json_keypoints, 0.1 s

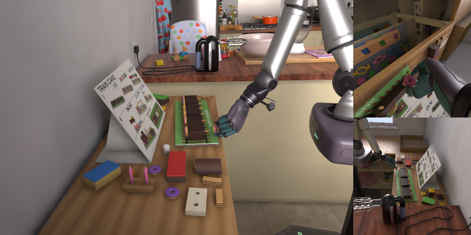R 457 -24 57, 83 -22 -52, -7 88 -47, 20, tips 15 22 124, 15 71 125, 6 44 68, -10 41 61, -22 40 55. Base. Camera 355 858 494, 26 -88 -40, -96 -26 -4
{"arm": {"points": [357.3, 1.8, 119.3, 457.9, -42.1, 66.8, 455.2, -6.6, 47.6], "thumb": [15.2, 21.7, 124.4], "index": [14.6, 70.7, 125.2], "middle": [6.5, 43.5, 68.3], "ring": [-9.6, 41.2, 60.8], "little": [-21.7, 40.1, 55.3]}, "base": [0.0, 0.0, 0.000]}

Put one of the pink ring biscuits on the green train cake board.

{"arm": {"points": [357.1, -21.6, 107.2, 462.6, -47.1, 54.5, 459.0, -24.5, 42.7], "thumb": [15.2, 26.5, 123.7], "index": [15.2, 66.9, 124.7], "middle": [6.4, 43.6, 68.8], "ring": [-9.7, 41.3, 61.0], "little": [-21.4, 40.1, 55.3]}}
